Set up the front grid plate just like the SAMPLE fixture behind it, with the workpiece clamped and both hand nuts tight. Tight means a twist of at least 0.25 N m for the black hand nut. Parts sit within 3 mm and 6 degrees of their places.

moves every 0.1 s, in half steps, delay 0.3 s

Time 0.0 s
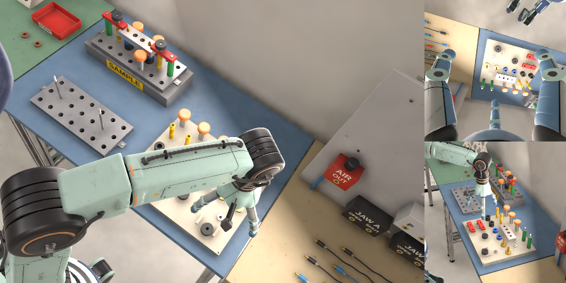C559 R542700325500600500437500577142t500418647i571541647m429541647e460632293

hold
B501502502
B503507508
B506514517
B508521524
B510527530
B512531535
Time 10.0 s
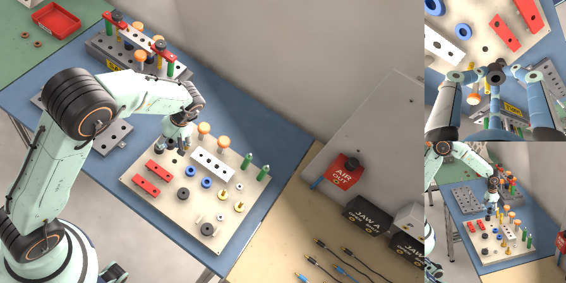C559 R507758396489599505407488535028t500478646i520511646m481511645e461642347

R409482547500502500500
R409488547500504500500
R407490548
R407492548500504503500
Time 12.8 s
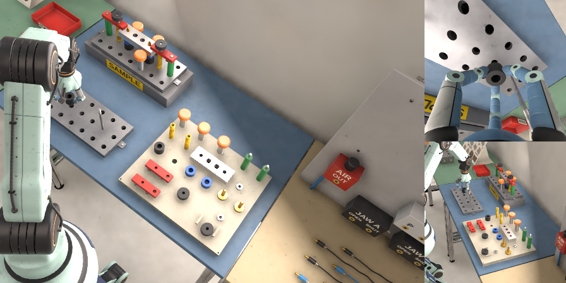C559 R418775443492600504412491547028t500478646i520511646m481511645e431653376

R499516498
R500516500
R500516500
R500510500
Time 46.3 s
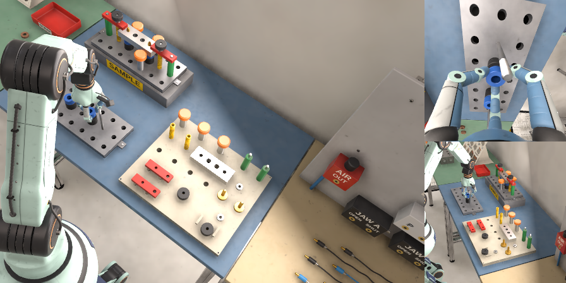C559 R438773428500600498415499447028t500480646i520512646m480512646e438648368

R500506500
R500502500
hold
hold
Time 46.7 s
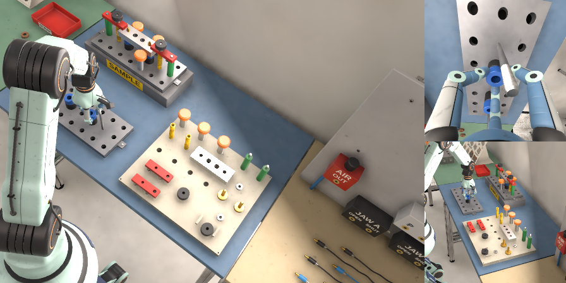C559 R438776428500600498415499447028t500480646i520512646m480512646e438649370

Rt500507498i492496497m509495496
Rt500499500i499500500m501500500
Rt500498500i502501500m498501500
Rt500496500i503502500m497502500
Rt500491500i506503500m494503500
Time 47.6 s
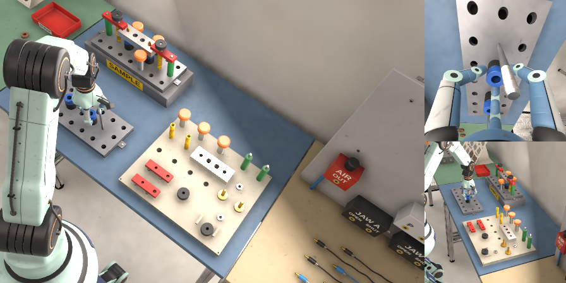C559 R438777428500600498415499447041t500472647i525515646m475515646e438649370

R502462499
R505434497
R510412493500502500500
R519400489500504500500
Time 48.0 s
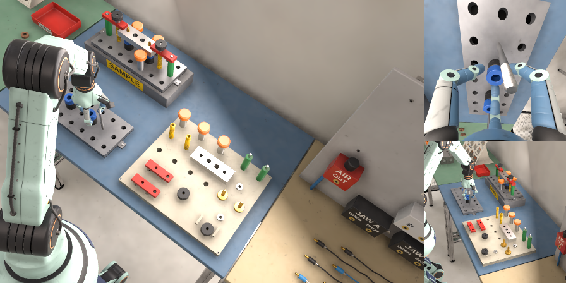C559 R438774428500600498415499447045t500470647i527515646m474515646e438649370

R532400483500506500500
R549412473498508501500
R567428463498510501500
R579452456499512498500
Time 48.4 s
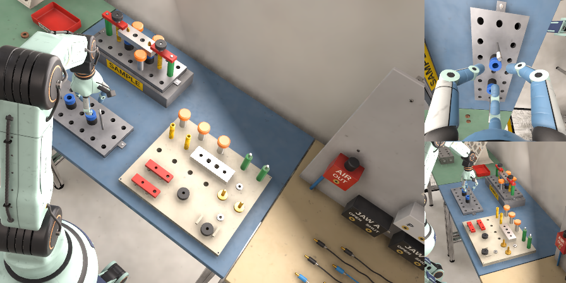C559 R442755426500600499414499449045t500470647i527515646m474515646e438641358

R587474453499514498500
R594492449499516498500
R595506448499516498500
R595514448499516498500
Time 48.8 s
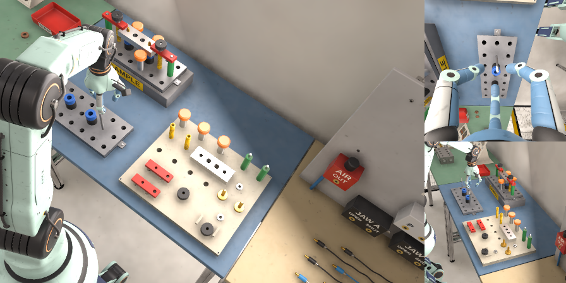C559 R457741418500600499410499456045t500470647i527515646m474515646e440636345

R595520448499514498500
R596520449499514498500
R595520450499516498500
R596520449500516497500
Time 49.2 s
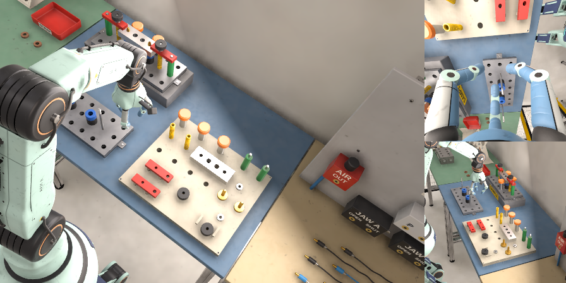C559 R477742406499600499406499467045t500470647i527515646m474515646e443634340

R595520450500516497500
R595520448499516498500
R598520448499516498500
R596520449499514498500
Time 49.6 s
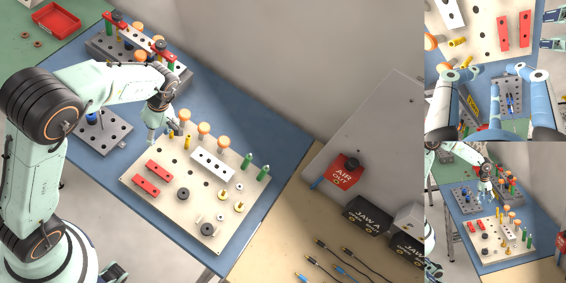C559 R498746395499600500402499478045t500470647i527515646m474515646e449636340

R596520449500514497500
R596520449500516497500
R594522449499516498500
R592528450499516498500
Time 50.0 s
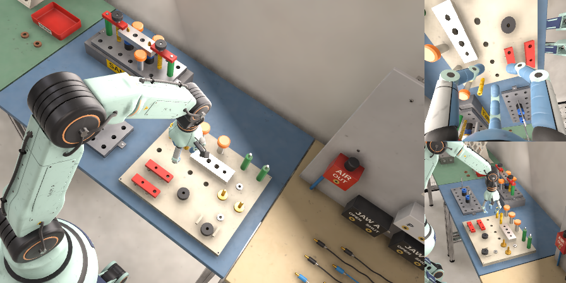C559 R519750384499600500401499489045t500470647i527515646m474515646e458639341

R591536453500514497500
R585548454500514497500
R576562459499512498500
R555572471499508498500
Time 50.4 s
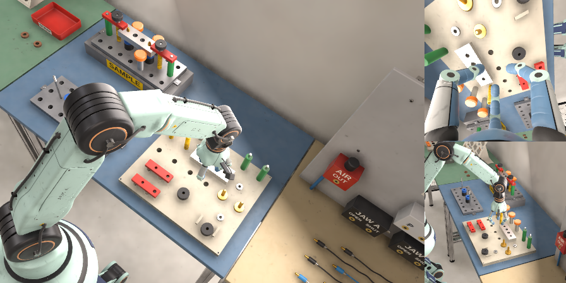C559 R539756372499600500400499501045t500470647i527515646m474515646e471645341

R531578485
R510568498500502497500
R503552500
R500534500
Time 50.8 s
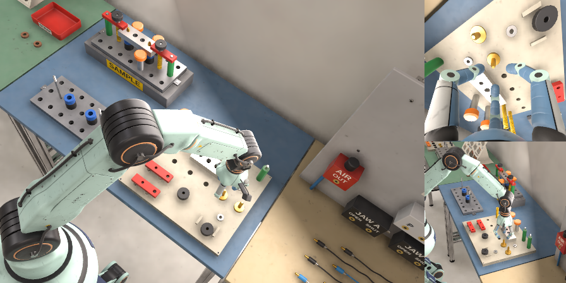C559 R553769364499600500400499509045t500470647i527515646m474515646e485654341

R498524501
R498516501
R500506500
hold
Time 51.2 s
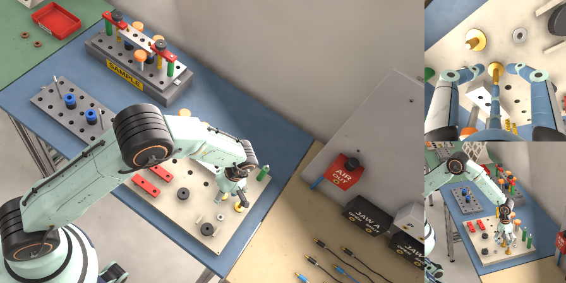C559 R554779364500600500400500509045t500470647i527515646m474515646e490660343

hold
Rt500506500i496498500m504498500
hold
Rt500506500i496498500m504498500
Rt500506500i496498500m504498500
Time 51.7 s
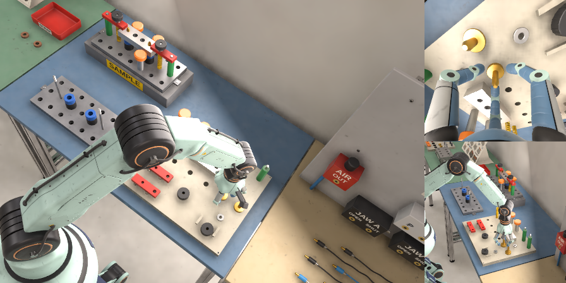C559 R554781364500600500400500509044t500470647i527515646m474515646e491661343

Rt500505500i496498500m504498500
Rt500506500i496498500m504498500
Rt500505500i496498500m504498500
Rt500505500i496498500m504498500
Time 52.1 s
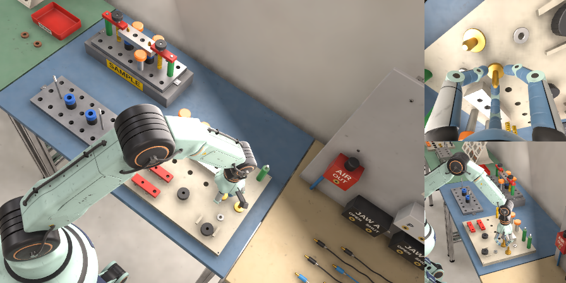C559 R554781364500600500400500509031t500478647i522513646m479512646e491661343

Rt500506500i496498500m504498500
Rt500505500i496498500m504498500
Rt500506500i496497500m504497500
Rt500501499i496497500m504497500
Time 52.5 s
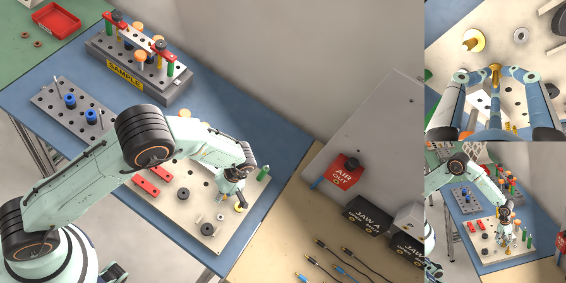C559 R554781364500600500400500509021t500484647i518510646m483510646e491661343

Ri496497500m504497500
Ri496498500m504498500
Rt500504499i496498498m504498498
Rt500512494i486492491m514492491
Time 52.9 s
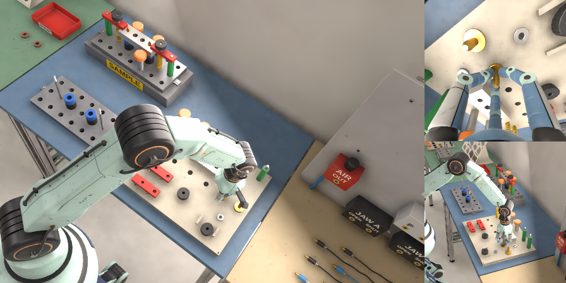C559 R554781364500600500400500509010t500489647i513507647m488507647e491661343

Rt500519489i477487483m522487483
Rt500520488i475486481m525486481
hold
hold
R500496500
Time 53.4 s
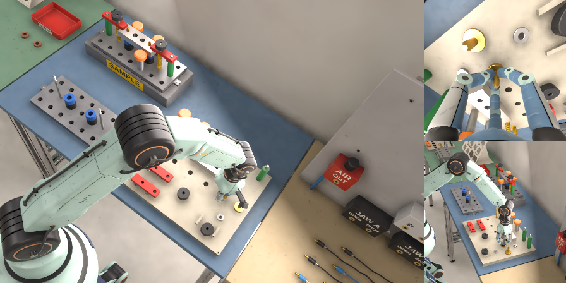C559 R554781364500600500400500509006t500491646i511506646m490505646e491661343

R500492500
R500484500
R500474500
R500470500
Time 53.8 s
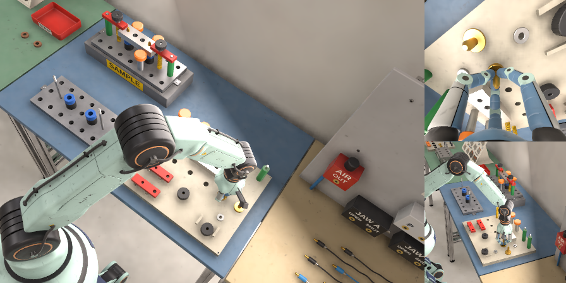C559 R554781364500600500400500509005t500491645i510506646m490505646e491661343

R500476500
R500484500
hold
hold
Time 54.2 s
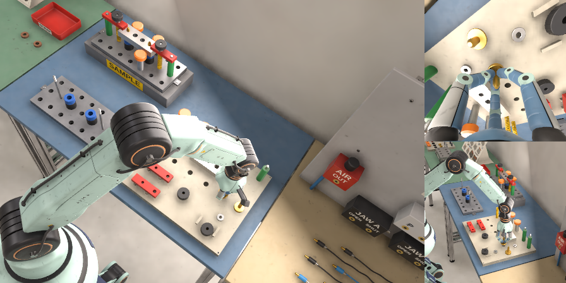C559 R554776364500600500400500509005t500491645i510506646m490505646e489658342

hold
R491476504
R476452512
R452442526500502500500i476487482m524488482
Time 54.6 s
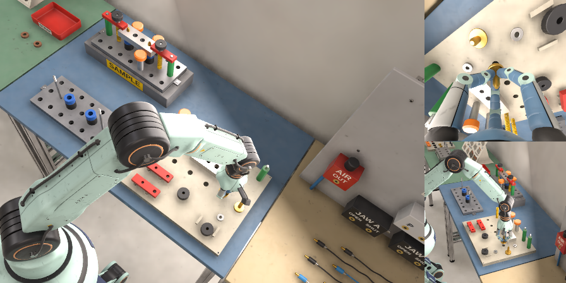C559 R554774364500600500400500509005t500491645i510506646m490505646e488657342

R430444540
R416454547498502501500
R409464552
R406472554500504503500
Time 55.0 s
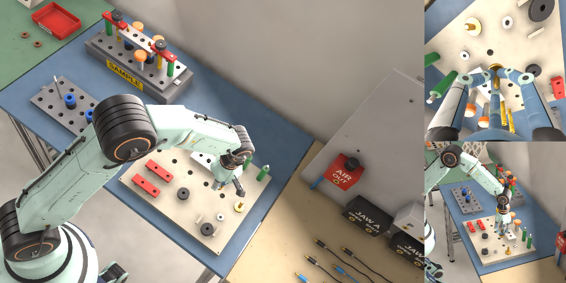C559 R547764368501600500401501510005t500492645i510506646m490506646e482652342

R403476554
R403480554501502502500
R402480555500502500500
R404482555
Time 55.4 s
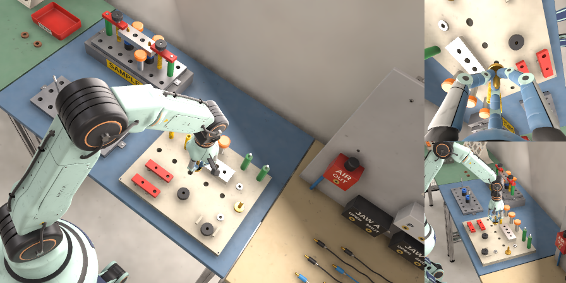C559 R527757380500600499401500512005t500492645i510506646m490506646e468644343

R404482555501504502500
R404482555
R404480555500502503500
R404482555500502503500
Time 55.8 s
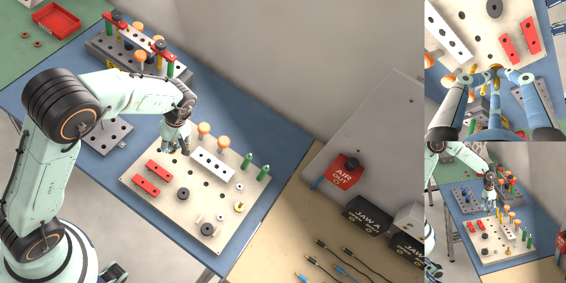C559 R509753390501600499401501513005t500492645i510506646m490506646e456639343

R406482554501502502500
R406482554501504502500
R404482555
R404482555500502503500i475488482
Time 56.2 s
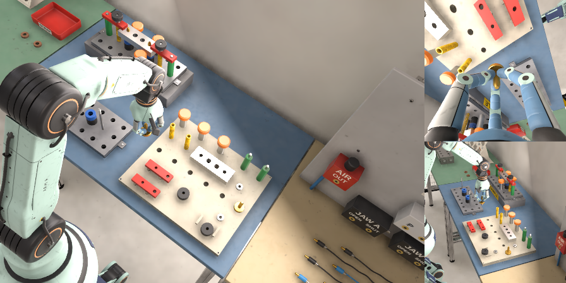C559 R485749404501600499401501516005t500492645i510506646m490506646e448636343

R406482554
R404482555501502502500
R404482555501504502500
R403484556
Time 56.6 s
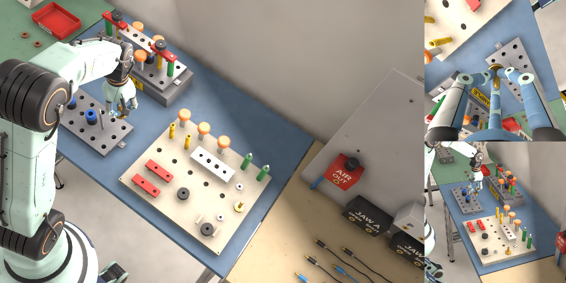C559 R467745414501600499402501518005t500492645i510506646m490506646e443636345

R404488555501502502500
R405500557501502502500
R406512554500504503500
R412536552t500518488m525488482
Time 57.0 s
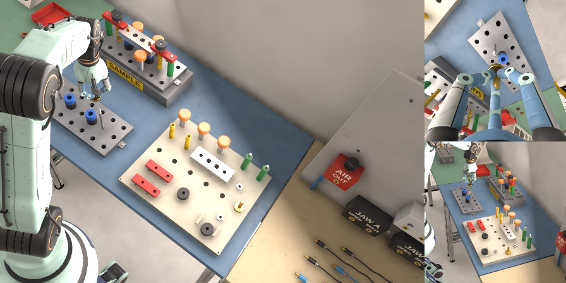C559 R443741428501600499402501520005t500492645i510507646m490506646e438637350

R426558545501502502500
R449572531
R471574518
R490560507
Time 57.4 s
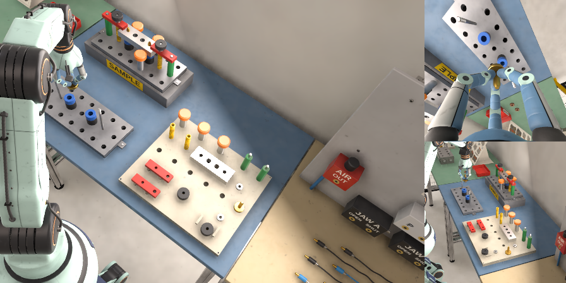C559 R424747439500600498402501522005t500492645i510507646m490506646e432643361

R498540501
R500518500
hold
hold
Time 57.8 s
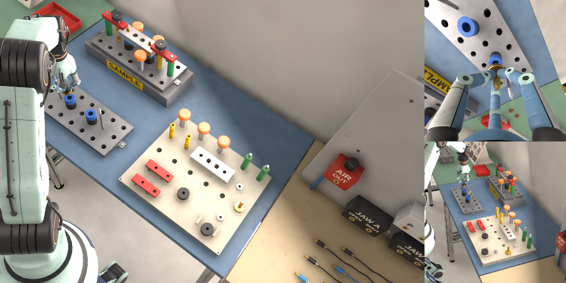C559 R418761443500600498403500522005t500492645i510507646m490506646e429649371

hold
R502502499502500503500
R503506498502500506500
R503512498
R503518500501500502500
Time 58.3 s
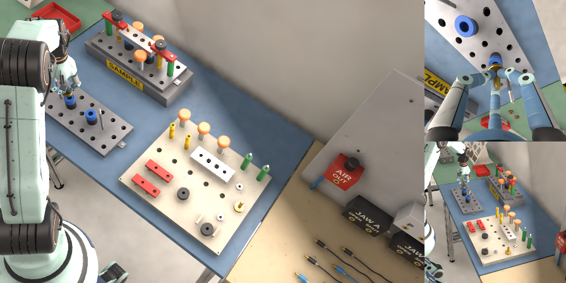C559 R418762443500600499402500522005t500492645i510507646m490506646e429650372

R501518502
R500516500t500518489m525489482
R500514500
R500516500
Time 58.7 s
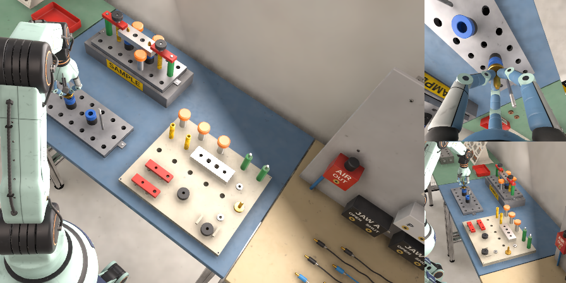C559 R418765442497600500403497522005t500492645i510507646m490506646e430650372

R500512500
R500506500
hold
hold
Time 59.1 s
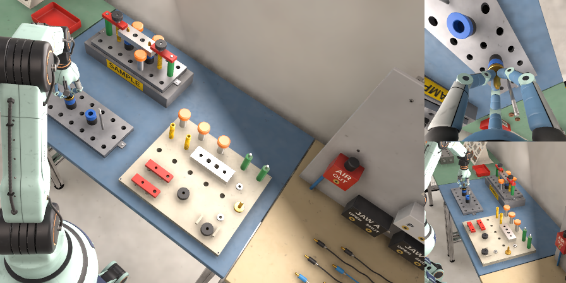C559 R418768442497600500403497522005t500492645i510507646m490507646e430652374

R500502500t500509495i487493492m514494492
Rt500499500i499500500m501500500
Rt500498500i502501500m498501500
Rt500496500i503502500m497502500
Rt500491500i506503500m494503500
Rt500490501i506503500m493503500
Rt500493501i504501500m496502500
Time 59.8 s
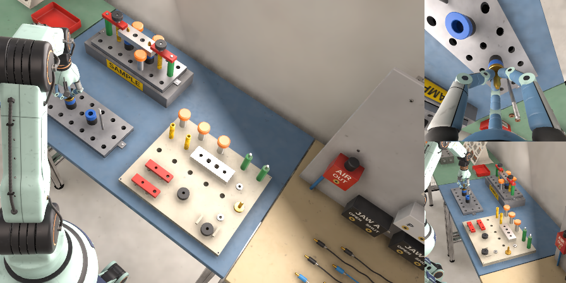C559 R418769442497600500403497522009t500490645i512508646m489508646e430652374

hold
R500486500
R502462499
R503434498
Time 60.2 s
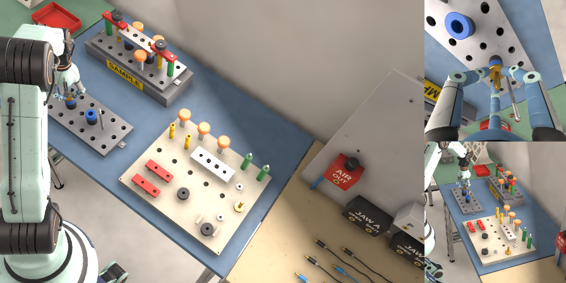C559 R418769442497600500403497522024t500480646i518511646m482511646e430652374

R505412494500502500500
R513396491500504500500
R522394487498506501500
R532402480497508500500
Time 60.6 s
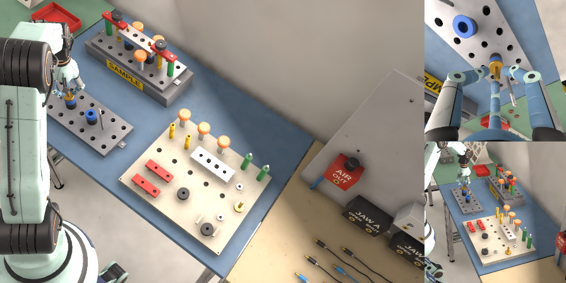C559 R419762442497600500403497522025t500480646i518510646m482511646e430649371

R545408473499512498500
R559424466500516500500
R575440457498518501500
R586460449497520500500
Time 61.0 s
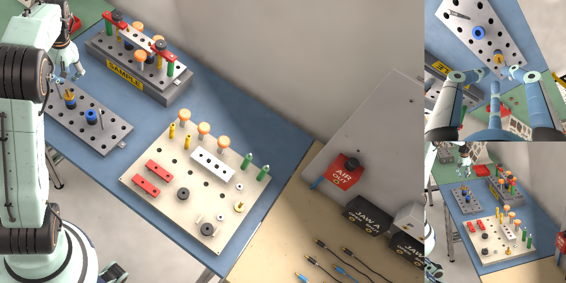C559 R423739439497600500404497526025t500480646i518510646m482511646e432641359

R592480447499522498500
R592498447499524498500
R592508447499524498500
R594514446499524498500
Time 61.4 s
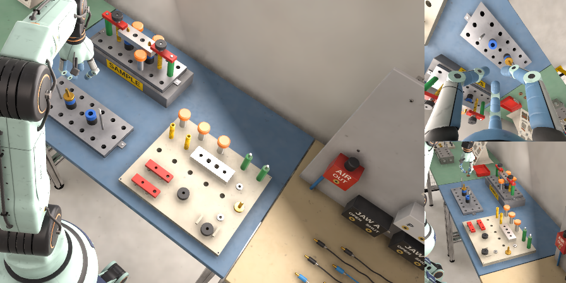C559 R436726432497600501407497537025t500480646i518510646m482511646e436636347

R593514444499524498500
R591514445498524497500
R594512446498524497500
R594514446499524498500
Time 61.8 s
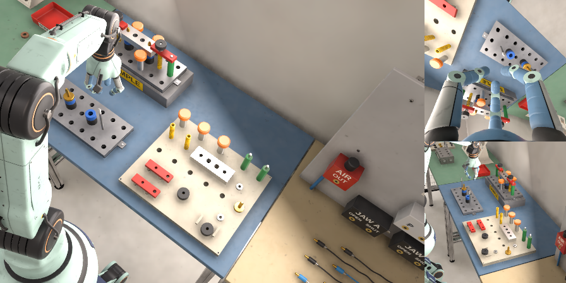C559 R459726418497600501417497555025t500480646i518510646m482511646e439633338

R595514448499524498500
R596514445498524497500
R594514446498522497500
R592514447499522498500
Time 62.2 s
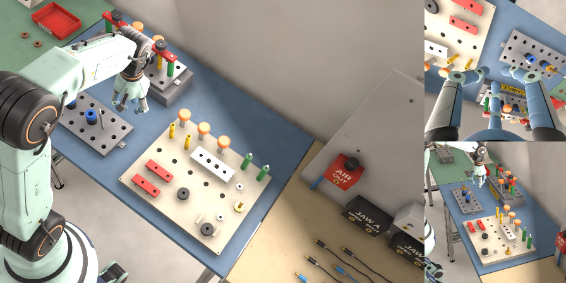C559 R479729406497600501428497569025t500480646i518510646m482511646e442633335

R595514448499524498500
R595514448499524498500
R594514446499524498500
R596514445498524497500
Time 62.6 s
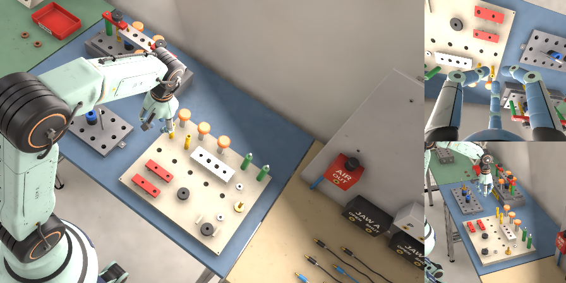C559 R500732394498600501441498581025t500480646i518510646m482511646e446634335

R592512447498522497500
R595514448499524498500
R594514449499524498500
R596516445499524498500
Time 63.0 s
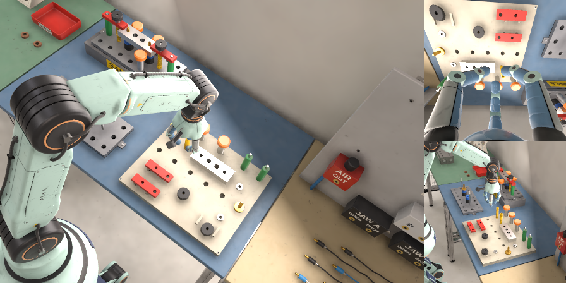C559 R520735382498600501456498590025t500480646i518510646m482511646e455636337

R594522446498522497500
R589532449498522497500
R584544453499522498500
R578560457500520497500
